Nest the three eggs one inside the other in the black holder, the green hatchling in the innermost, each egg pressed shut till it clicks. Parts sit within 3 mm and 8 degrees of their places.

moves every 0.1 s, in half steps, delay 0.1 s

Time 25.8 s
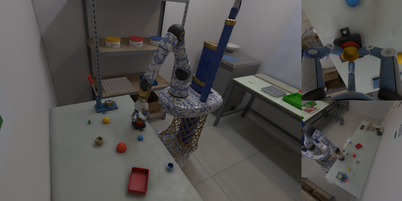C534 R501675451490599490404493527039t500469632i522512632m477512633e541545487

R500506500
Rt500505499i494497498m506494496
hold
Rt500504499i496498498m504495497
Rt500501500i499499499m502498500
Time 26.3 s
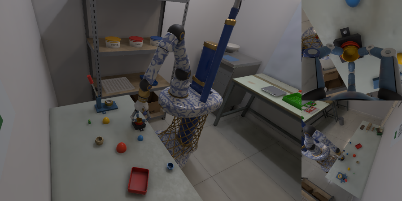C534 R501675451490599490404493527039t500469631i522512633m477513632e541545486

Rt500500501i500500499m500500501
Rt500499502i501501500m499501501
Rt500499501i501501500m498501501
Ri501501500
R500504500
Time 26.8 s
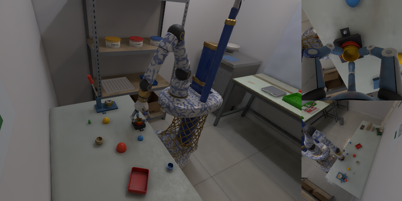C534 R501675451491599490404494527040t500469631i524513633m477513632e541545486

R502494499
R504482495t500498501m497501501
R513474480498496504500t500498502i502501500m497502501
R524474463494492506500t500500501i503502500m497502500
R538480443486490509500t500502500
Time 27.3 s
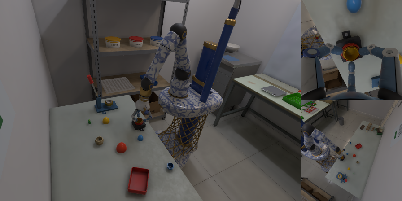C534 R503671447488599488403492524045t500467633i525514633m474515633e545542487

R546488434480486513500
R549494427476482515500i501501500
R550498426476480515500
R553500419483478511500
R556500415490476506500
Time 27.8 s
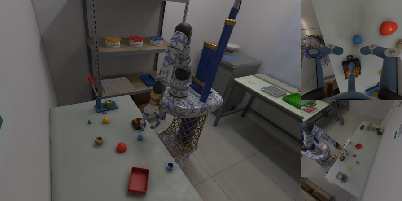C534 R516669427481593468402483511046t500469632i527515633m473515633e552542484

R556500413493474504500
R556500413497472502500
R556498413498474501500
R557500410501474502500
R555500411507476500500
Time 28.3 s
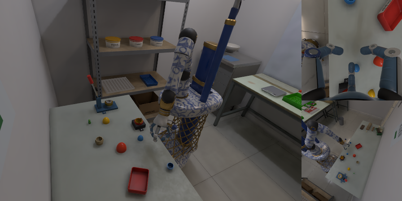C534 R532669402487592463403481487046t500469632i527515633m473515633e557547473

R553498415514478496500
R548498422517482494500
R543500433517486497500
R536504444511488498500
R527506457504492500500
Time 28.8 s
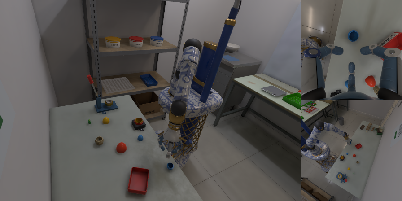C534 R543669384494596474405487470046t500469632i527515633m473515633e561555462

R516506473502496499500
R511508484500498500500
hold
hold
R500498500
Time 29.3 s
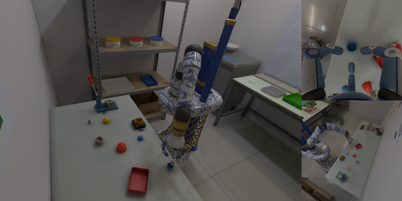C534 R547671379495597476406487467046t500469632i527515633m473515633e563560457

hold
R500500500
R498508497504500500500
R496516493511500498500
R496520493517500497500
R496520493523500495500
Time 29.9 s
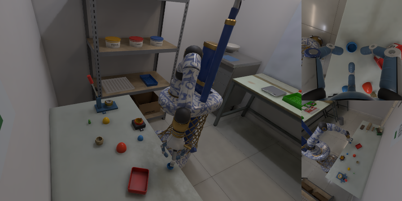C534 R546673378496598479406489467046t500469632i527515633m473515633e563563455

R497518492523500495500
R497518492521500496500
R497518495515500498500
R498520497511500498500
R499518498
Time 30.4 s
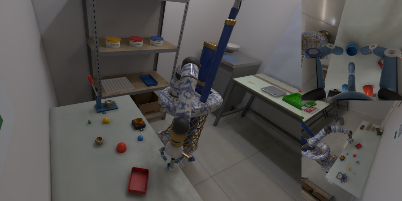C534 R546678377500600498406499466046t500469632i527515633m473515633e561575447

R499516498
R500510500
hold
hold
Rt500501500i497499500m503499500
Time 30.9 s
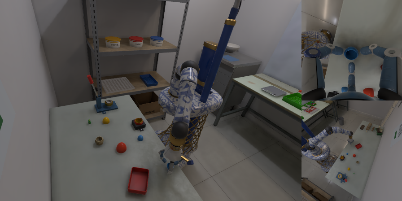C534 R545681376500600500406500466046t500469632i527515633m473515633e560578446

Rt500503500i495498500m505498500
hold
Rt500504500i496497500m504497500
Rt500505500i496497500m504497500
Rt500505500i496497500m504497500
Ri495498500m505498500
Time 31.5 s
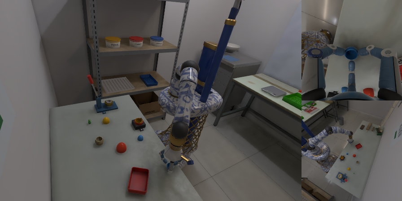C534 R545681376500600500406500466034t500474632i521512633m479512633e560578446

Rt500503500i495498500m505498500
Rt500500499i498499499m502499499
Rt500502498i495498497m505497497
R500498500i495497496m505497496
R500486500t500503498
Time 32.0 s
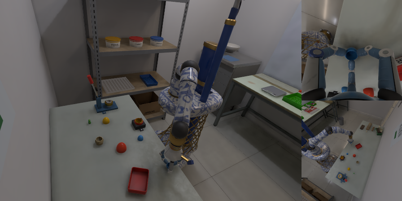C534 R545681376500600500406500466029t500476632i519511633m481511633e560578446

R499472503i494497496m506497496
R494458513494504502500t500504498i493497496m507497496
R487450525488506503500i493496495m508496495
R480456539479508504500
R473468548471508506500
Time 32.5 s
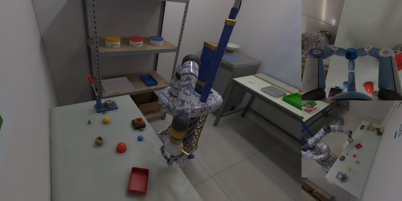C534 R544672380499600493405496469029t500476632i519510633m481510633e561565454

R470478554467510507500
R471484559467510507500
R466488566469512508500
R459490578474516507500
R452492589486520504500
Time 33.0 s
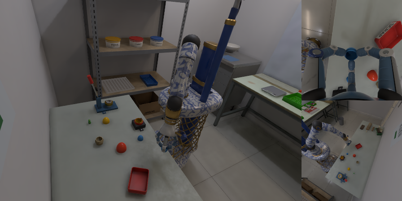C534 R536667393491594467403484480029t500476633i519510632m481510632e559550469

R448494594497522499500
R445498596503524498500
R443500597503526498500
R443500597503526498500
R443500597506524498500t500505497i493497497m507496496
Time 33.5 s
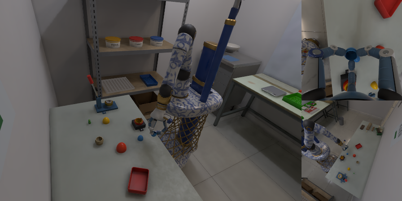C534 R520665421482592464402482504029t500476633i519510632m481510632e553541486

R448500590515522493500
R451500583521520489500
R455498571525516484500
R462500559528512480500e478506499
R465500553528510480500e471512492
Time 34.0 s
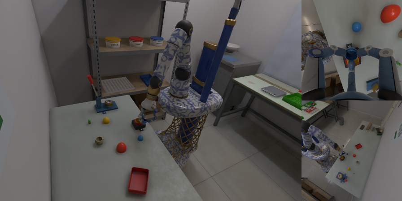C534 R508665444486597482402489519029t500476632i519511633m481511632e549540491

R465502550526510481500
R470504547521508484500i493495496m506495496
R473506543514506489500
R480508532507504493500
R488508519
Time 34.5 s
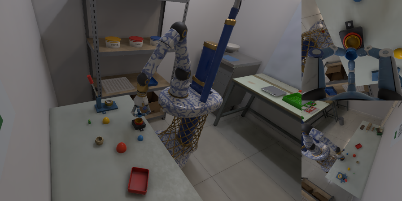C534 R500667457499600500403500525029t500475632i519511633m481510632e543542489

hold
hold
R500500500
hold
R499500498
R503502486
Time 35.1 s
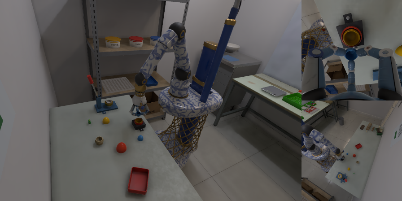C534 R499668459500600500403500526029t500475632i519511633m481510632e542543489

R506508475
R507516470
R507522470
R506522480
R504520491t500506497i494494495
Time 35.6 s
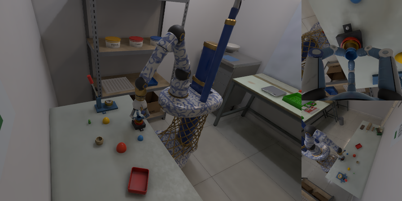C534 R501672452500600501403500526029t500475632i519511633m481510632e541546484

R501516497
R500514500
hold
hold
hold
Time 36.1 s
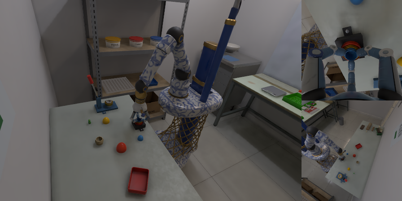C534 R501675451500600500403500526029t500475632i519510632m481510632e539547482

Rt500503498i497497498m503498498
Rt500500501i499500500m500500501
Rt500499500i501500500m499501500
Rt500498500i502501500m498501500
Rt500497500i503501500m497502500
Rt500496500i503502500m497502500
Rt500491501i509506500m491506500
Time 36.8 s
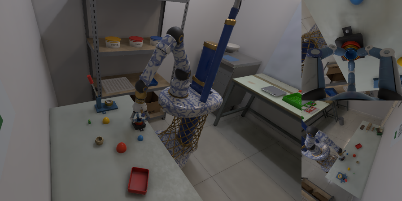C534 R501675451500600500403500526033t500473632i521511632m479511632e539547483

Rt500492502i509506500
Rt500496500i506504500m495503500
Rt500501500i501501500
R498492501498502501500t500502499
R498478501
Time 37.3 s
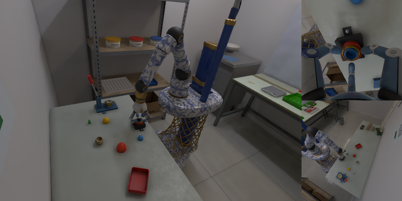C534 R501674451500600500403500526050t500467633i528516632m472516632e540547483

R496462500494500506500
R487450499490500511500t500501500
R478450499489500512500
R472460501490500511500
R474472500
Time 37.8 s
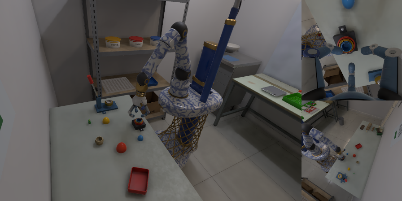C534 R497664451492599493404494527048t500468633i528516632m472516632e544542489

R480482498498500504500
R488490500
hold
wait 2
Rt500498502i501501502m499501502
Rt500489509i511506510m489506510
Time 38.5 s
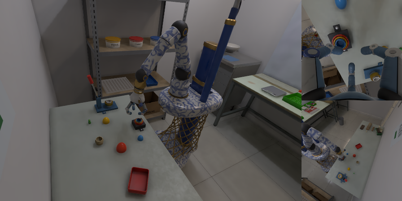C534 R493660451490599491404492527049t500468633i528516633m472516633e545540492

Rt500471514i526515515m474515515
Rt500461512i534520512m466520512
Rt500464504i530517504m470517504
Rt500478499i518510499m482511499
hold
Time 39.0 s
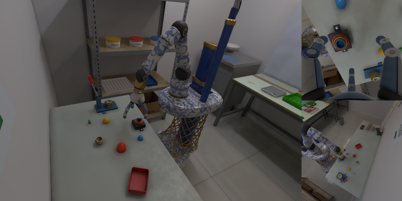C534 R493660451490599491404492527142t500421648i569539647m431539647e545540492

hold
hold
R481500500498500501500t500511500i495498500m505497500
R461500498496502505500t500513500i490495500m510494500
R440500498490506514500t500511500i490495500m510494500
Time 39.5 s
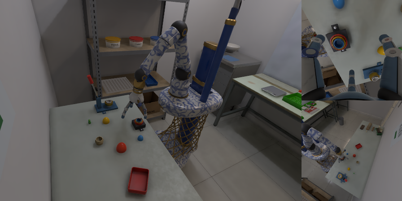C534 R489660451488599490404491527133t500428647i565538647m435538647e544541492

R425500497485510521500t500507499i491495499m509495499
R415500499483512525500t500505500i491494500m509495500
R405500499481514526500t500505500i491494500m510494500
R397500498482516521500t500505500i490494500m510494500
R389500496488518515500t500507500i490495500m510494500
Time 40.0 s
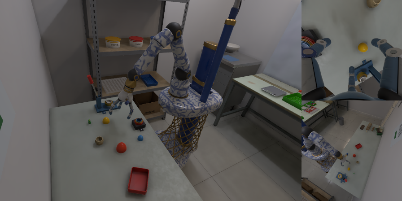C534 R468661450469593479410479539106t500436647i552530647m448530647e538544492

R386504496495518503500t500507500i490494500m510494500
R387506493500518496500t500508500i490494500m510494500
R395510495503516493500t500508500i490494500m510494500
R410514495503512493500t500508500i490494500m510494500
R427518496501508494500t500508500i489494500m511494500
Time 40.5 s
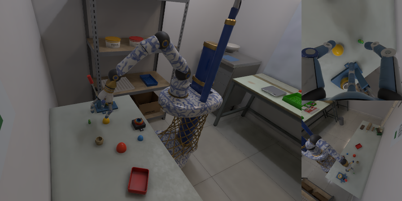C534 R439663449467593483417481553075t500448647i537521647m463521647e522556487

R442522498499506498500t500511500i489494500m511494500
R464520499498504501500t500512500i489494500m511494500
R480514498t500512500i495497500m505497500
R491506501499502503500t500513500i495497500m505497500
Rt500513500i496498500
